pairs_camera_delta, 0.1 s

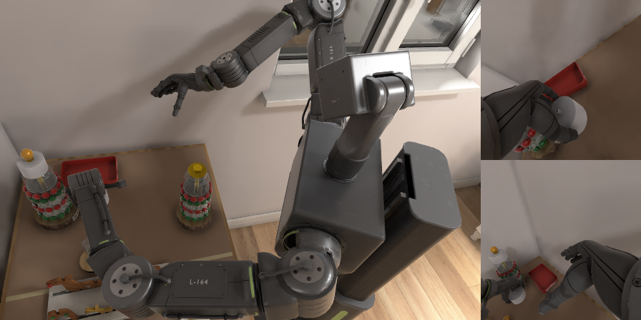R -202 -155 869, -63 76 16, -65 -63 43, 81, tips 13 -10 103, 18 89 104, 3 90 105, -11 90 102, -24 88 86. L -420 102 944, -14 65 75, 49 70 -52, 36, tips 13 -5 105, 13 -71 105, 6 -37 53, -9 -35 47, -18 -35 43. Base. Camera 915, 14 -65 -74

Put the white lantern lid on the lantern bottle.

R: position x=+0 y=+0 z=+0 rotation rx=+0.1 ry=+0.0 rz=+0.1 index index_x=+0 index_y=+0 index_z=+0 ring ring_x=+0 ring_y=+0 ring_z=+0 | L: position x=+0 y=-2 z=-2 rotation rx=+0.0 ry=+0.1 rz=+0.0 grip=-15 thumb thumb_x=+0 thumb_y=-16 thumb_z=-1 index index_x=+1 index_y=+15 index_z=-1 middle middle_x=+0 middle_y=+0 middle_z=+0 ring ring_x=+0 ring_y=+0 ring_z=+0 little little_x=+0 little_y=+0 little_z=+0 | base forward=+0 left=+0 turn_left=+0.0
